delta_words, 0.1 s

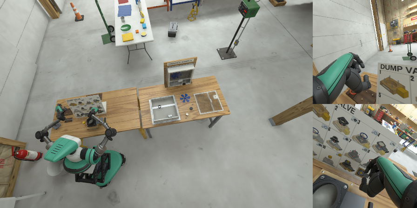R -893 1609 704, -17 99 -1, -11 -1 99, 6, tips 18 32 106, 18 62 107, 6 43 74, -10 40 66, -21 39 60. L -1244 1486 750, -11 73 68, 71 54 -45, 13, tips 17 -27 106, 17 -67 108, 7 -44 74, -10 -40 66, -21 -39 60. Base. Camera 1757, -6 89 45, 100 7 0

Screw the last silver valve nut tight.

R left 17 down 3 away 20 tipaway 2 ccw 21 tipleft 1 open 2t500499501i499502500m500500500r500500499l500500500 L right 0 open 1t500500501i499500500m500500500r500500500l500500500 B500500500
